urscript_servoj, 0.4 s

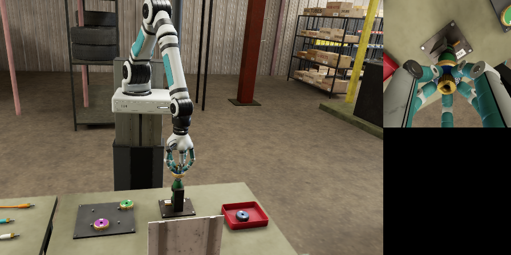R joints -26 31 118 0 31 -162, 472 201 199, 0 0 -100, -99 -13 0, 32, tips 0 -24 147, 23 -8 147, 14 19 146, -14 20 147, -24 -8 146. Torso joints 892. Base. Camera 1567 128 786, -93 10 -35, 8 99 6
servoj([-0.4526, 0.5490, 2.0583, -0.0006, 0.5356, -2.8204])
rq_move(203)
set_thumb([0.000, -0.024, 0.147])
set_index([0.023, -0.008, 0.147])
set_middle([0.014, 0.019, 0.146])
set_ring([-0.014, 0.020, 0.147])
set_little([-0.024, -0.008, 0.146])
set_torso([0.892])
set_base([0.000, 0.000, 0.0000])

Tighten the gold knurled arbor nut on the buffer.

servoj([-0.4525, 0.5480, 2.0610, 0.0011, 0.5306, -2.8254])
rq_move(212)
set_thumb([0.000, -0.020, 0.147])
set_index([0.019, -0.006, 0.147])
set_middle([0.012, 0.016, 0.146])
set_ring([-0.012, 0.016, 0.147])
set_little([-0.020, -0.006, 0.146])
set_base([0.000, 0.000, 0.0001])
